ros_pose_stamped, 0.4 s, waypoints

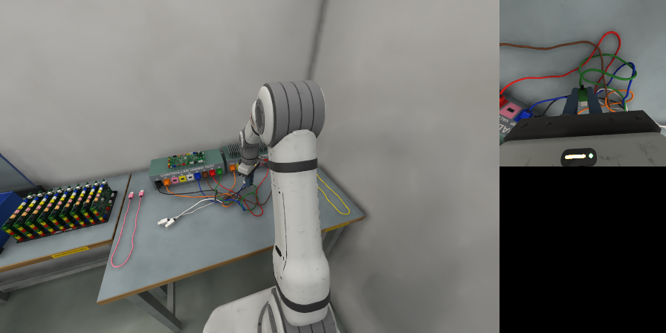R 556 -43 78, 0 1 -100, -68 73 1, 17. Base. Camera 5 125 644, 74 -23 -64, -30 -96 0
pose: {position: {x: 0.5557, y: -0.0432, z: 0.0783}, orientation: {x: -0.366, y: 0.931, z: 0.007, w: 0.001}}
gripper: {position: 0.0166}
base: {forward: 0.0000, left: 0.0000, turn_left: 0.000}

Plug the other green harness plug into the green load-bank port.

pose: {position: {x: 0.6321, y: -0.1733, z: 0.0776}, orientation: {x: -0.132, y: 0.991, z: 0.005, w: 0.000}}
gripper: {position: 0.0000}
base: {forward: -0.0002, left: 0.0000, turn_left: 0.000}
